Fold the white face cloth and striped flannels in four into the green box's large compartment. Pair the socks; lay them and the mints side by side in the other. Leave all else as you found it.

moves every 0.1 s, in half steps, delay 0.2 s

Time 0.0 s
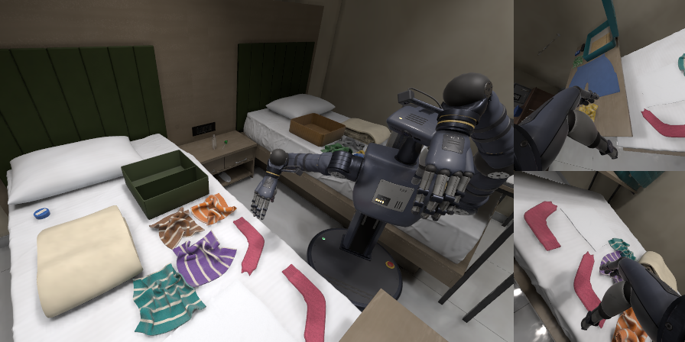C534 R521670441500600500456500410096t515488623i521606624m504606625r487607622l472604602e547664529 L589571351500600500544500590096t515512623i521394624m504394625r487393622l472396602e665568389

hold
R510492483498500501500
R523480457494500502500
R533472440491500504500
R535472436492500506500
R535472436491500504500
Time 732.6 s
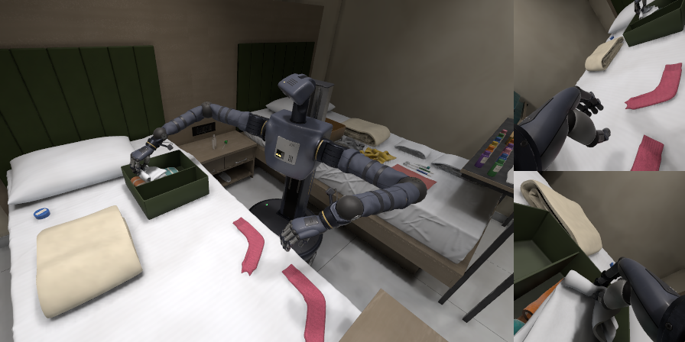C534 R360680507475595481449470419002t512538624i522553626m505556628r487549623l473548610e435624594 L540654384483599499598517503038t515480624i521427625m504427625r487426622l473424609e643618417

R493498497493498505500t502487500i498515499m499513499r500519500l499518500
R493498497493498505500t502484500i496516498m499513498r501515499l501518500
R495498496493496505500t502483501i497515498m500511498r501509498l503508499
R496498498493496505500t501492501i499507500m500504499r500506499l502506499
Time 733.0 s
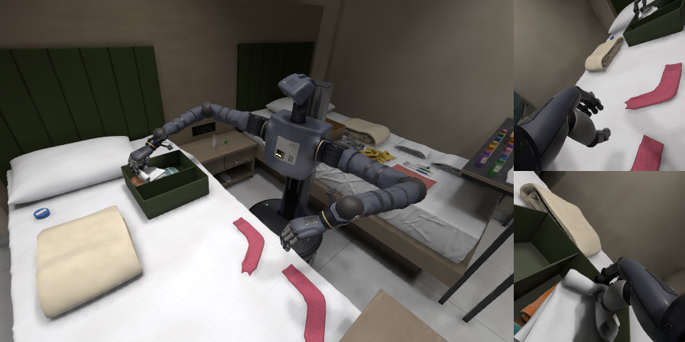C534 R359680506474594477451467419009t513536623i523559626m504562626r487559623l470562610e435624594 L540654385483599499598517503038t515480624i521427625m504427625r487426622l473424609e643618417

R493496497493498505500t500499500i500501500r500503500
R494498499492500503500t500502500i501498501l500502500
R496492498494500502500m500499500
R497488500496502501500
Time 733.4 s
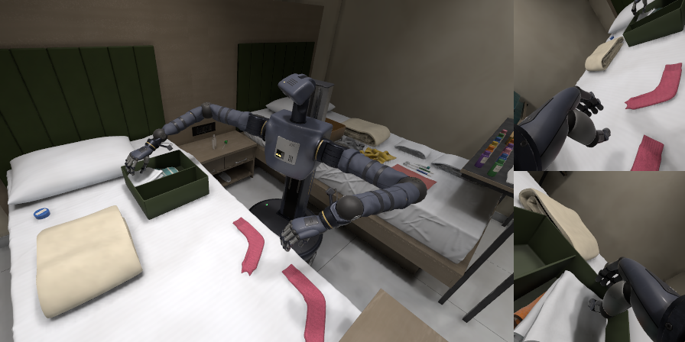C534 R358679505472592472454461420036t515521625i521572625m504571625r487570621l473572609e435625594 L540654385483599499598517503038t515480624i521427625m504427625r487426622l473424609e643618417

R499484498496504501500
R499486498497504500500
R497486500497504500500
R497486500497504500500
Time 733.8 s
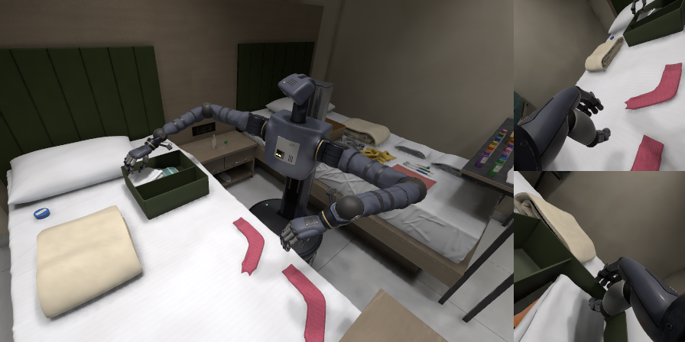C534 R357677505470590469453458422033t515523624i521570625m504570625r488571622l473573609e435625595 L540654385483599499598517503038t515480624i521427625m504427625r487426622l473424609e643618417

R499486498497504500500
R499484498497504500500
R499478498499506496500
R500472500503508490500
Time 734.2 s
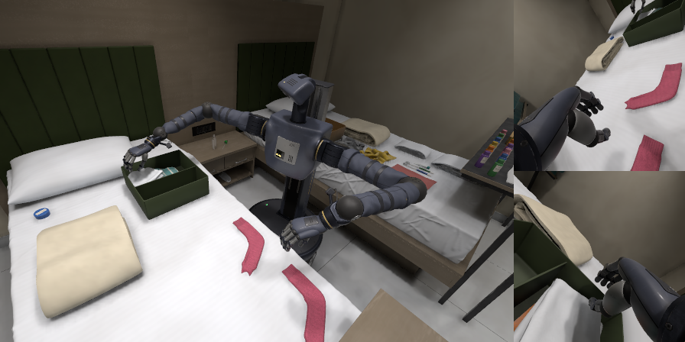C534 R357674505470590468451457424033t515523624i521570626m504570625r488571622l473573609e436625595 L540654385483599499598517503038t515480624i521427625m504427625r487426622l473424609e643618417

R503468500505510489500
R501468502503510490500
R501468502503510490500
R504468502505510489500
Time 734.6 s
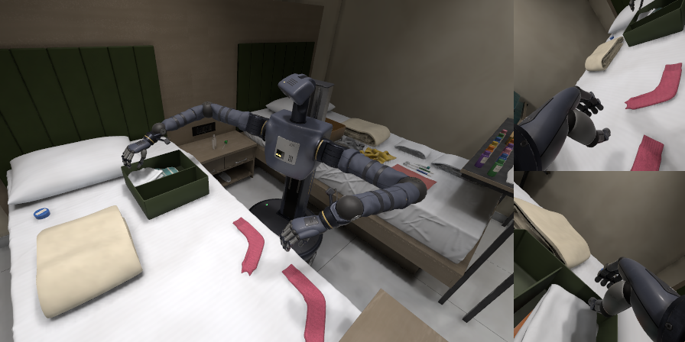C534 R357669505472591470445459427033t515523624i521570626m504570625r488571622l473573609e436624595 L540654385483599499598517503038t515480624i521427625m504427625r487426622l473424609e643618417

R518462502507508490500
R531458502509508489500
R537456503511510488500
R538458505512510489500
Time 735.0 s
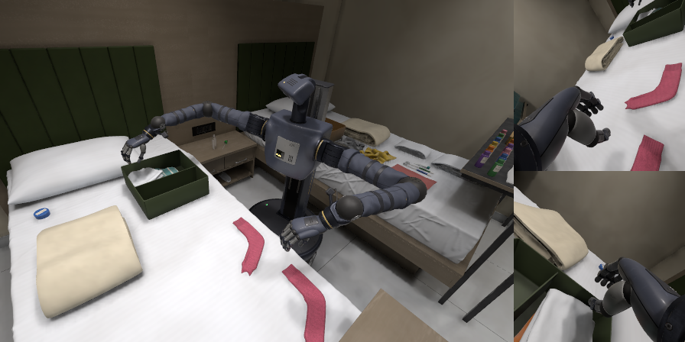C534 R358662505477594475437466430033t515523624i521570626m504570625r488571622l473573609e436623595 L540654384483599499598517503038t515480624i521427625m504427625r487426622l473424609e643618417

R538458505512508489500
R538456505511508488500
R540456504512508486500
R537458503512508489500
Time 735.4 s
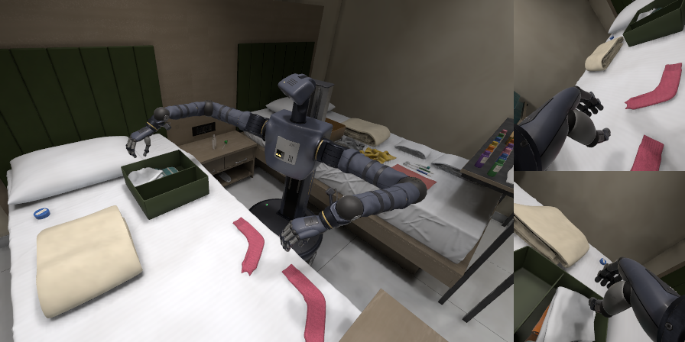C534 R367652507485598485429478433033t515523624i521570626m504570625r488571622l473573609e436622596 L540654384483599499598517503038t515480624i521427625m504427625r487426622l473424609e643618417

R523474501508506494500
R507492500503502498500
hold
hold
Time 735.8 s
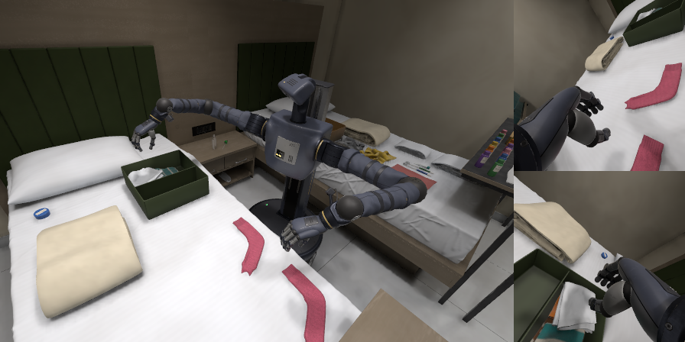C534 R375644508491599493424489436033t515523624i521570626m504570625r488571622l473573609e436620594 L540654384483599499598517503038t515480624i521427625m504427625r487426622l473424609e643618417

L505524507502488499500t500503500i500497500m500497500r500497500l500497500
L508546511502474496500
L511556512503468493500
L509554513501470494500
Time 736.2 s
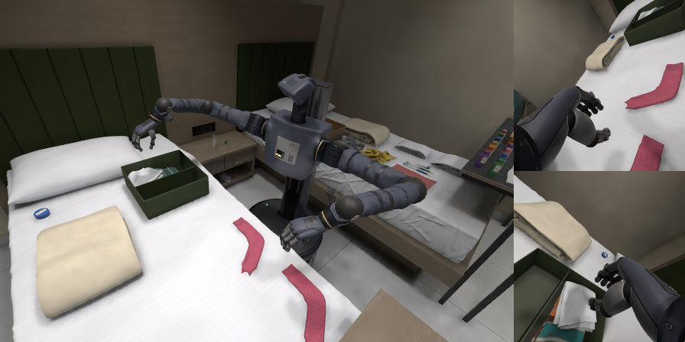C534 R375644508492599493424489436033t515523624i521570626m504570625r488571622l473573609e435619594 L540656385483599499598517507039t515480624i521426625m504426625r487426622l473423609e644619418

L510556515502470496500
L512554514502470496500
L509554513501470494500e505500504
L509554513501470494500
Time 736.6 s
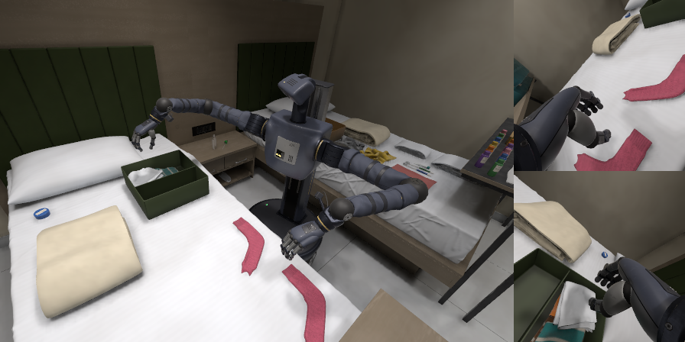C534 R375644508492599493424489436033t515523624i521570626m504570625r488571622l473573609e435619594 L542668388488599497595513530044t515482624i521424626m504424625r487423622l473421609e647621420

L509552513501470494500
L511554512503470493500
L506548508502480496500
L503540505502488499500
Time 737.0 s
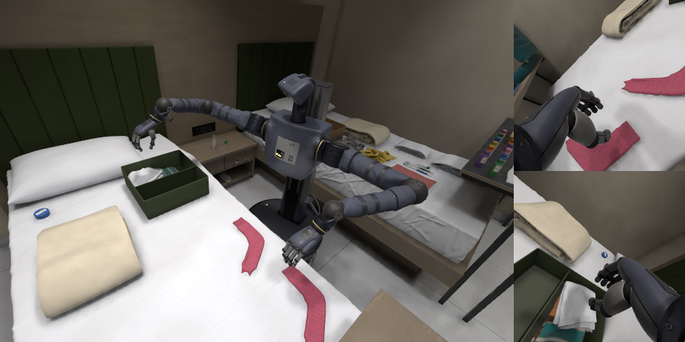C534 R375644508492599493424489436033t515523624i521570626m504570625r488571622l473573609e435619594 L544679390492600496587509548044t515482624i521424626m504424625r487423622l473421609e647622421

L502536503502494499500
L502536503500494497500
L502538503500494497500
L502538503500494500500
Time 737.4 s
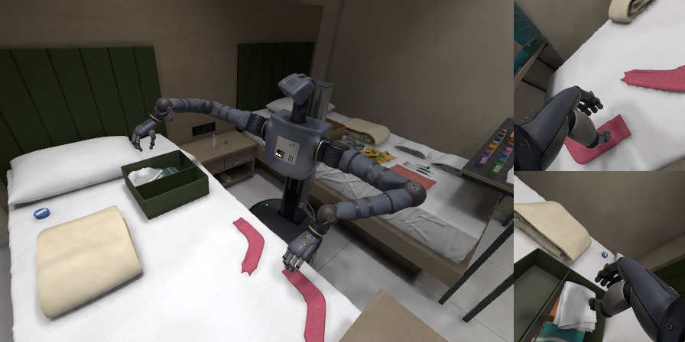C534 R375644508492599493424489436033t515523624i521570626m504570625r488571622l473573609e436619594 L546689392495600497580506559044t515482624i521424626m504424625r487423622l473421609e646624419

L504536502500494500500
L504534502502496499500
L501522502
L500508500500498500500
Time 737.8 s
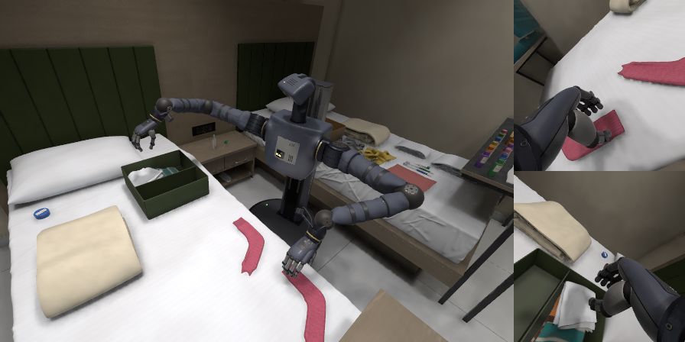C534 R375644508492599493424489436033t515523624i521570626m504570625r488571622l473573609e436619594 L546697392496600497578505563044t515482624i521424626m504424625r487423622l473421609e644626418

hold
hold
L500508500
L500518500
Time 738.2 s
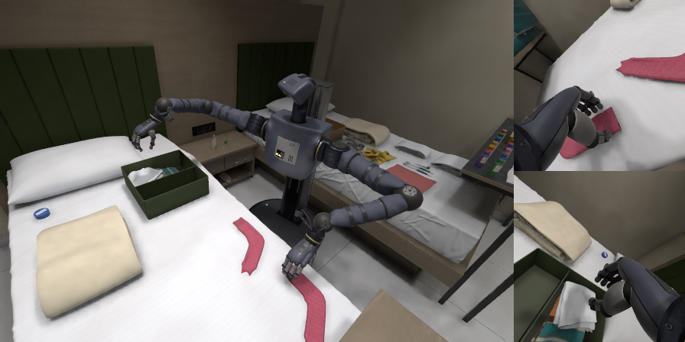C534 R375644508492599493424489436033t515523624i521570626m504570625r488571622l473573609e436619594 L547701393496600498576504564044t515482624i521424626m504424625r487423622l473421609e643627417

L500518500
L500512500
L500508500
L501508502
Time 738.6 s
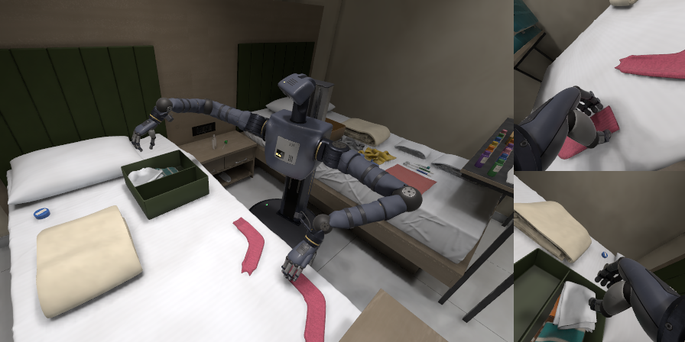C534 R375644508492599493424489436033t515523624i521570626m504570625r488571622l473573609e436619594 L547703393497600498576504564044t515482624i521424626m504424625r487423622l473421609e643628417

L501510502
L500508500
L500504500
hold
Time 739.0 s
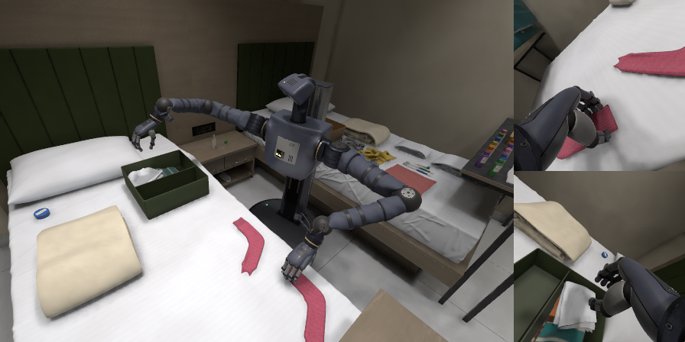C534 R375644508492599493424489436033t515523624i521570626m504570625r488571622l473573609e436619594 L547705393496600497576504564044t515482624i521424626m504424625r487423622l473421609e642628417

hold
Lt501494500i500505500m500505500r500505500l500505500
hold
Li500505500m500505500r500505500l500505500
Lt500495500i500505500m500505500r500505500l500505500
Lt500495500i500505500m500505500r500505500l500505500
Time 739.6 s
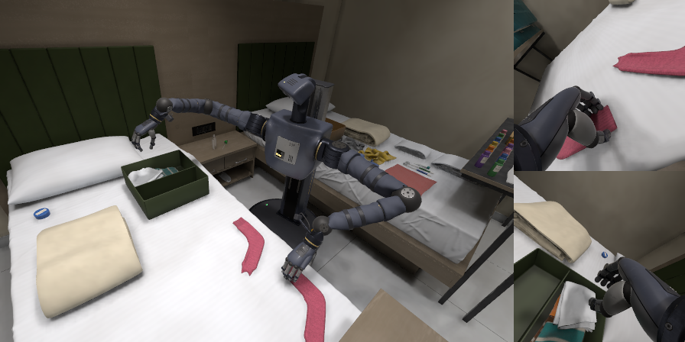C534 R375644508492599493424489436033t515523624i521570626m504570625r488571622l473573609e435619594 L547705393497600498577504564039t515481624i521427626m504427625r487427622l473425609e642628417

Lt500495500i500506500m500505500r500505500l500505500
Lt500494500i500506500m500505500r500505500l500505500
Lt500494500i500506500m500505500r500505500l500505500
Lt500494500i500506500m500505500r500505500l500505500
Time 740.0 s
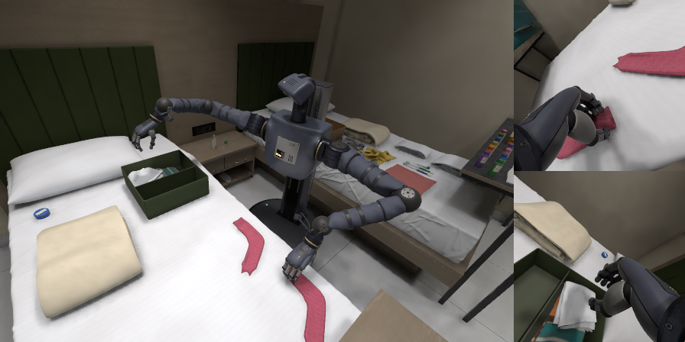C534 R375644508492599493424489436033t515523624i521570626m504570625r488571622l473573609e436619594 L547705393497600498576504564030t515478625i521433626m504433625r487433622l473430609e642628417

Lt500493500i500506500m500505500r500505500l500505500
Lt500493500i500506500m500505500r500505500l500505500
Lt500492500i500506500m500505500r500505500l500505500
Lt500492499i500506500m500505500r500505500l500505500
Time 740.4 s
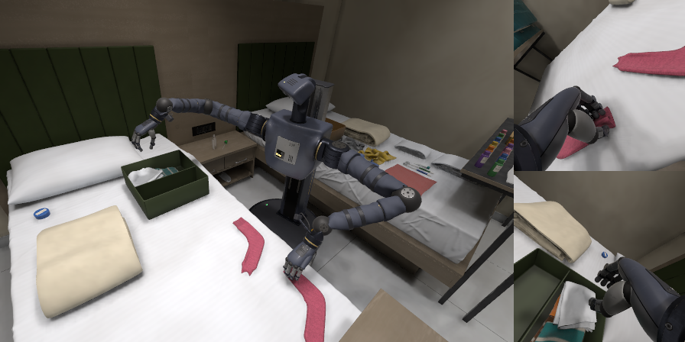C534 R375644508492599493424489436033t515523624i521570626m504570625r488571622l473573609e436619594 L547705393496600498577504564018t515473625i521441626m504439625r487439622l473437609e642628417

Lt500492499i500507499m500505500r500505500l500505500
Lt500492499i500507499m500505500r500505500l500505500
Li500506499m500505500r500505500l500505500
Lt500494500m500506500r500506500l500505500
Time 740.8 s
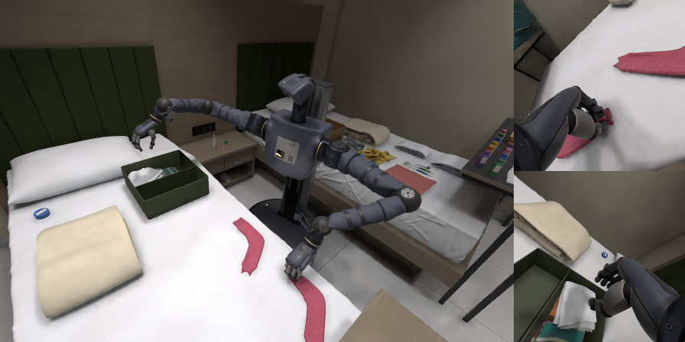C534 R375644508492599493424489436033t515523624i521570626m504570625r488571622l473573609e435619594 L547706393496600498577504564003t515465625i521448626m504445626r487445622l472443609e642628417

Lt500492499m500506499r500505500l500505500
L502504499t501487496i499507498m500504498
Lt503471487i498515493m500508495
Lt506458477i497523488m501512493
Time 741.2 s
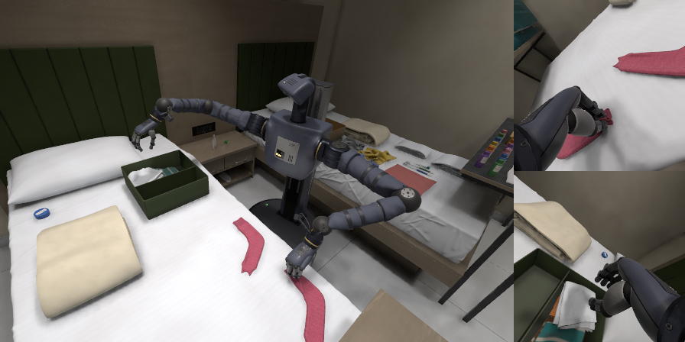C534 R375644508492599493424489436033t515523624i521570626m504570625r488571622l473573609e435619594 L546705393496600497577505564000t514464626i522450625m504450627r487452622l472449609e642628417

Lt507456475i497525487m501513493
Lm502512493
hold
hold
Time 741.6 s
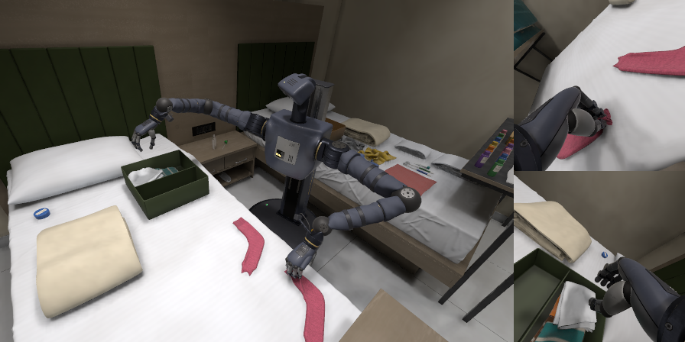C534 R375644508492599493424489436033t515523624i521570626m504570625r488571622l473573609e436619594 L547706393496600497577505564000t514461625i521450626m504451626r487453622l472451609e642628417

hold
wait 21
L502494499
L502484499
L502480499e503488500
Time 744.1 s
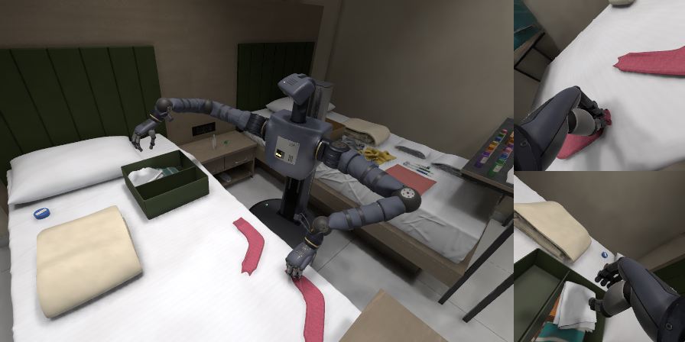C534 R375644508492599493424489436033t515523624i521570626m504570625r488571622l473573609e436619594 L547706393496600497577505564000t514459625i522451625m504450626r487453622l472451609e642628417

L502478499
L499478498
L500478497
L502468496
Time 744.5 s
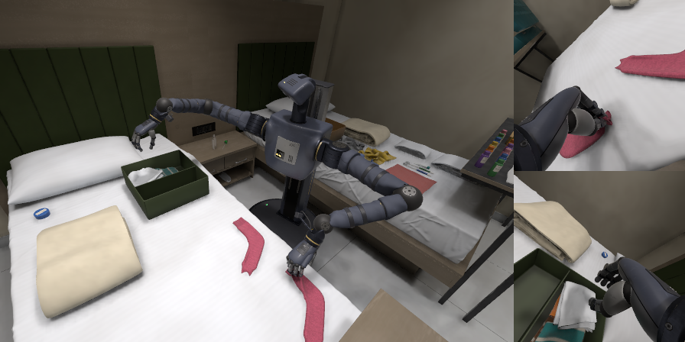C534 R375644508492599493424489436033t515523624i521570626m504570625r488571622l473573609e435619594 L547702393496600497576504564000t514459625i522451625m504450626r487453622l472451609e643626417

L505458494
L504454492
L504454492
L503454490
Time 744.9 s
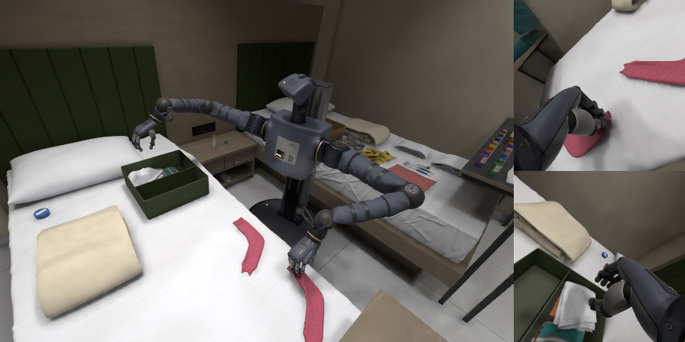C534 R375644508492599493424489436033t515523624i521570626m504570625r488571622l473573609e435619594 L547695392496600497576505564000t514459625i522451625m504450626r487453622l472451609e645625419

L504454492
L503454493
L503458493
L501474494
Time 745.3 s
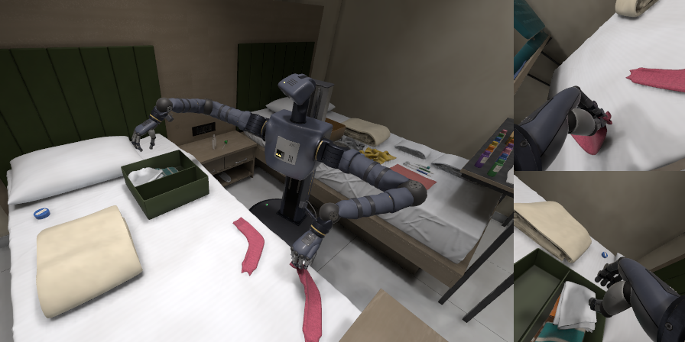C534 R375644508492599493424489436033t515523624i521570626m504570625r488571622l473573609e435619594 L548685390496600497576505564000t513459625i522451625m504450626r487453622l472451609e647623420

hold
L500500500
hold
hold
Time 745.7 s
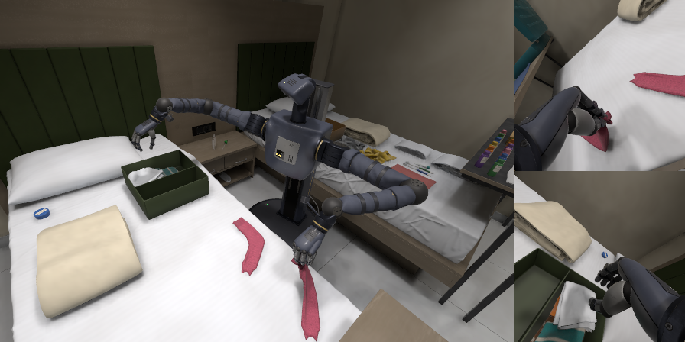C534 R375644508492599493424489436033t515523624i521570626m504570625r488571622l473573609e435619594 L549679389496600497576504564000t513459625i522451625m504450626r487453622l472451609e648623421

L498480497
L495462493
L493454490
L493454490
L493452490e492482496
